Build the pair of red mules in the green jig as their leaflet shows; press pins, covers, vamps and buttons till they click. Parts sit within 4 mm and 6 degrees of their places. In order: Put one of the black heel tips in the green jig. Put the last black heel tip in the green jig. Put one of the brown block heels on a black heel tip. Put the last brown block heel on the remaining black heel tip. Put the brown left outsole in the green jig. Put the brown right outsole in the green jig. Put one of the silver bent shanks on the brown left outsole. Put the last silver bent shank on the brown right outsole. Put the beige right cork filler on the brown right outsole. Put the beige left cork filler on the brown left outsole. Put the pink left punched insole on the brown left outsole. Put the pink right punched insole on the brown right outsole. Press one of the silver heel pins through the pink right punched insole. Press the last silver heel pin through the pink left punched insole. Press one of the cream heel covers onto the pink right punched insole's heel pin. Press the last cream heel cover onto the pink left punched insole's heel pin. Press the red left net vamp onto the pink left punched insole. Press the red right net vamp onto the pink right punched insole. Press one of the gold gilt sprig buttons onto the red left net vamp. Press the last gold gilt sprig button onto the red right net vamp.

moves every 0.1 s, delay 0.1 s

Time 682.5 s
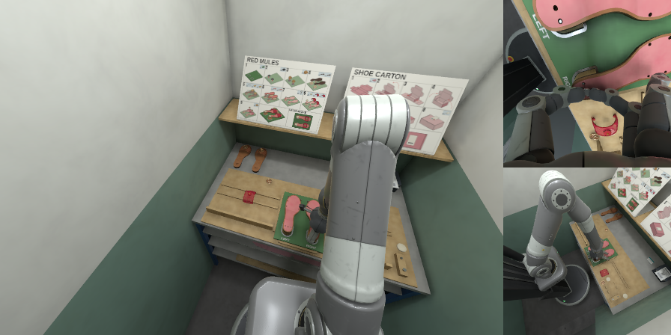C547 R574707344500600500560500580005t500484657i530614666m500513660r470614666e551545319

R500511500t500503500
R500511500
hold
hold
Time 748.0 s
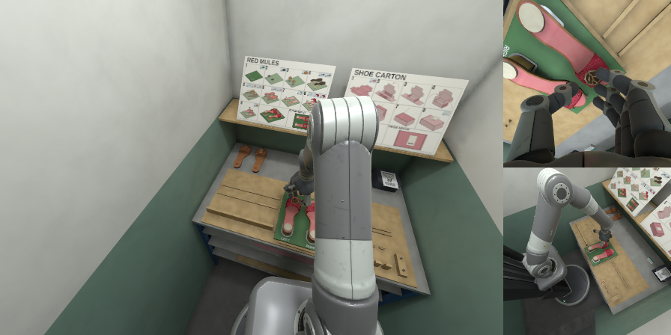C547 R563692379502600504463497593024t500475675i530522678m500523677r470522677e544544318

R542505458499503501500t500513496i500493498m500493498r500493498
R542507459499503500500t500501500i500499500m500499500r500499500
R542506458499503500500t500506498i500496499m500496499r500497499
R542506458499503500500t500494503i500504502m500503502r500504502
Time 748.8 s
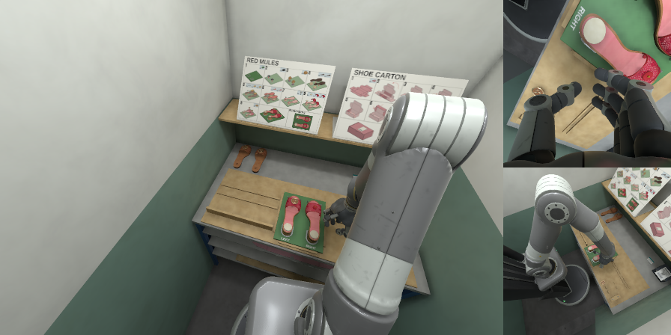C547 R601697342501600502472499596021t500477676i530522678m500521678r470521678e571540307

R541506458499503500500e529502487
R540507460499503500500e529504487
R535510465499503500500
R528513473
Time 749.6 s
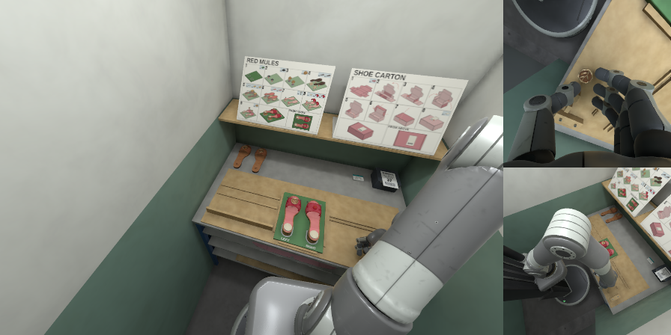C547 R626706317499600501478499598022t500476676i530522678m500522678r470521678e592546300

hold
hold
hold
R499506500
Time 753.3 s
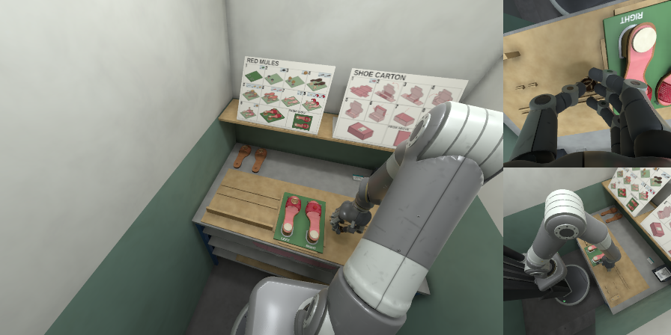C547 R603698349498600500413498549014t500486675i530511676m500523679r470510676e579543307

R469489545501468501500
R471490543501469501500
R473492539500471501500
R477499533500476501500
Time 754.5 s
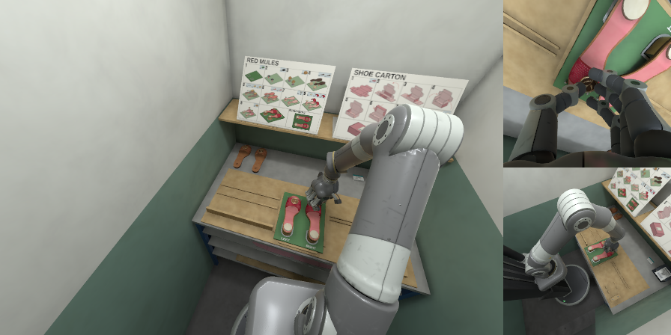C547 R583697378497600499403497478014t500486675i530511676m500523679r470510676e574551319

R502509501
R501506501
R500503500
hold
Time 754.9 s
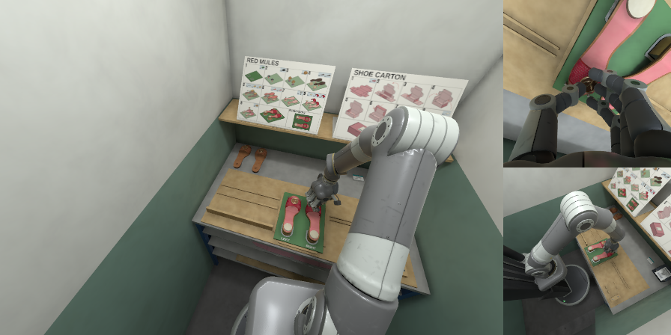C547 R583700379497600499402497478014t500486675i530511676m500523678r470510676e575552320

hold
R500504500
R500507500
R500510500
R500513500
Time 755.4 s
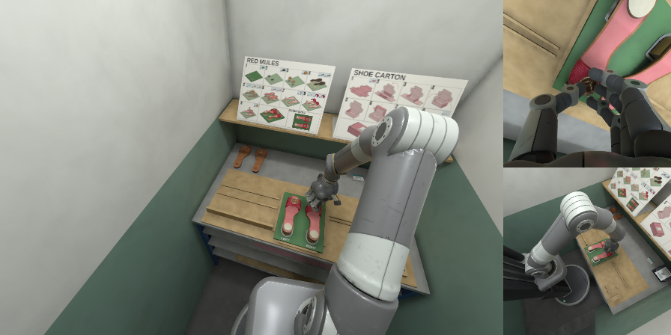C547 R584700379497600499402497478014t500486674i530511676m500524678r470510676e575553321

R500514500500500500500
R499515500
R499515500
hold
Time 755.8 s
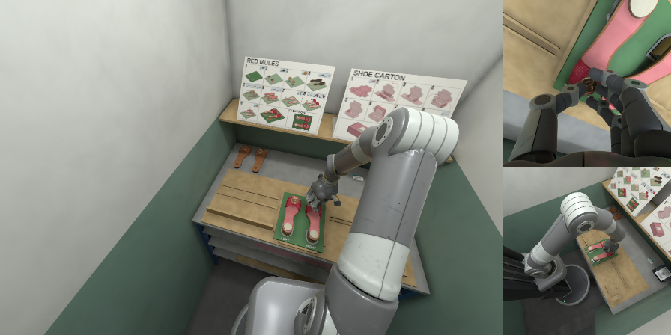C547 R584700379496600500402496478015t500487674i530511676m500525677r470510676e576553321

hold
R500501501t500501499i500501500r500501500
R499501500t500496501i500506501m500495500r500506501
Rt500490502i500511502m500498500r500512502
Rt500489502i500511501m500501500r500512501
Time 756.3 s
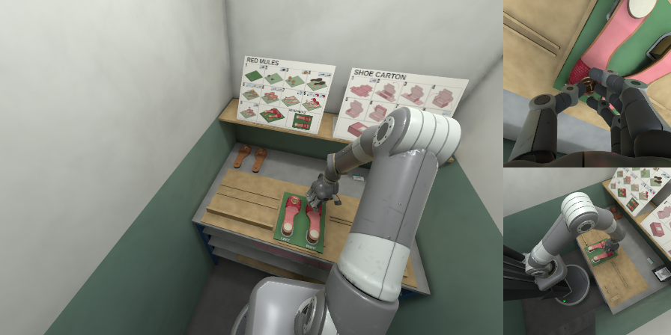C547 R583700379496600499403496478015t500485674i530514677m500523678r470513677e575552320

Rt500488502r500508501
Rt500488502
Rt500488502
Rt500492502
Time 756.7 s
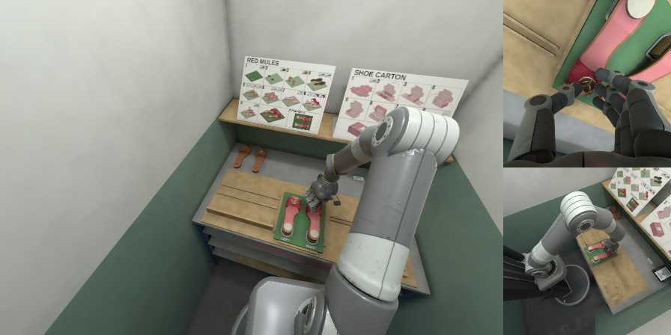C547 R583700379497600499403497478024t500476675i530523678m500524678r470523678e575553320

R500499499t500494501i500505501m500504501r500505500
R500491499t500489500i500514500m500514500r500514500
R499480499t500483500i500521501m500524500r500521500
R497465497t500477500i500525500m500525500r500525500
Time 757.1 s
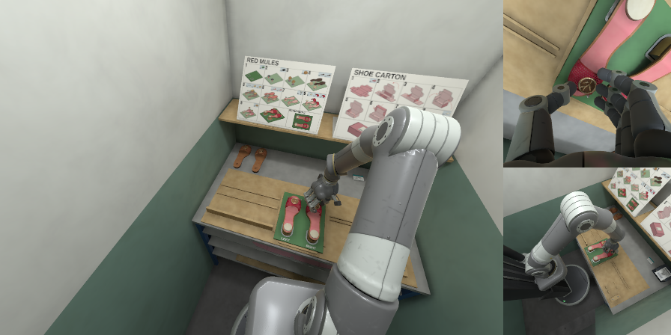C547 R583698378497600499402496478045t500464676i530532678m500533678r470532678e574550318

R493455491t500481500i500520500m500519500r500520500
R485457478500500499500t500487499
R478465467500500498500t500494499
R476477465500500498500m500501500
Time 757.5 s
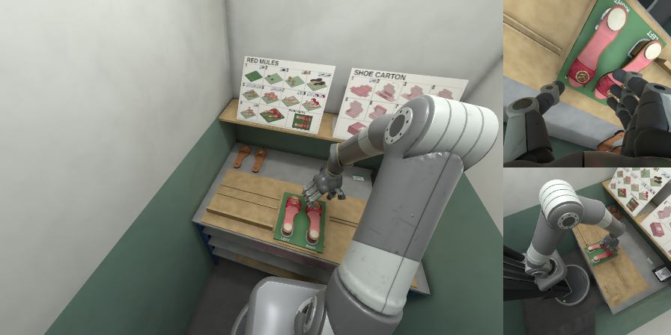C547 R579680371498600500402498478088t500444676i530554678m500555678r470554679e567536303

R479487470
R486496479499500499500
R491500487
R495501493
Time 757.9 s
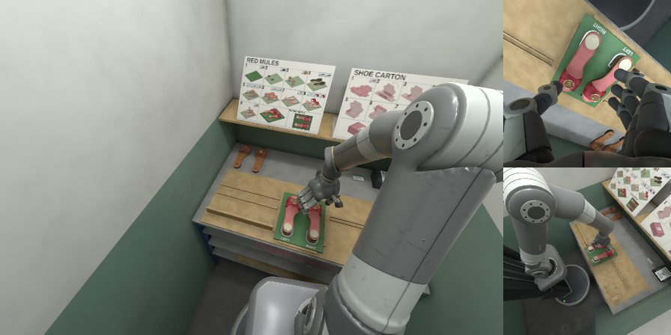C547 R571675360500600500402500478090t500443676i530555678m500555678r470555678e561531295

hold
R500501500
hold
hold
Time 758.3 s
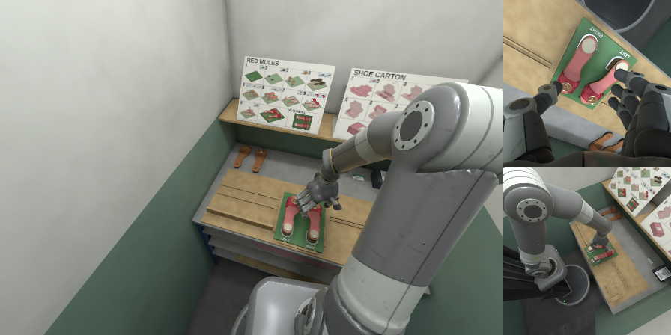C547 R570675359500600500402500478090t500443676i530555678m500555678r470555678e561531295

hold
hold
hold
hold
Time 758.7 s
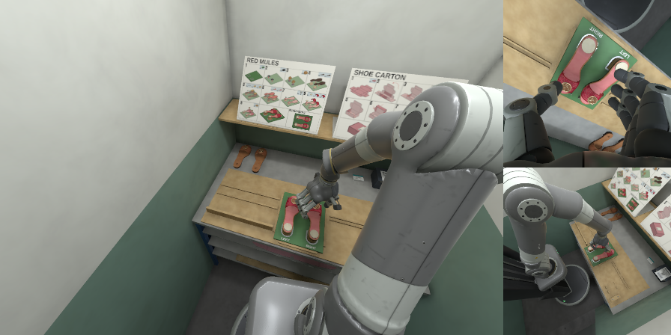C547 R570675359500600500402500478090t500443676i530555678m500555678r470555678e561531295

hold
hold
hold
hold
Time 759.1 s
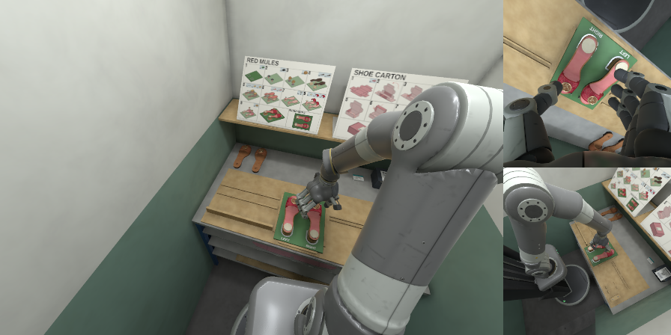C547 R570675359500600500402500478090t500443676i530555678m500555678r470555678e561531295

done
